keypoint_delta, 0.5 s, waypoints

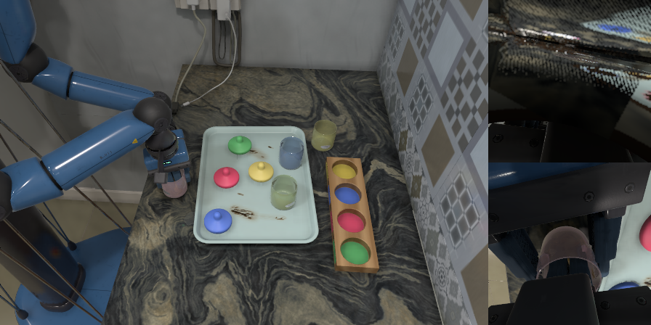R -172 731 572, 7 100 0, 96 -7 27, 7. L -176 711 572, 26 24 -93, 96 0 27, 58. Base. Camera 752, -1 75 66, 100 1 0

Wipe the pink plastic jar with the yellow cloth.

R507503499460496505469504507 L500500500490500498509500504 B500500500
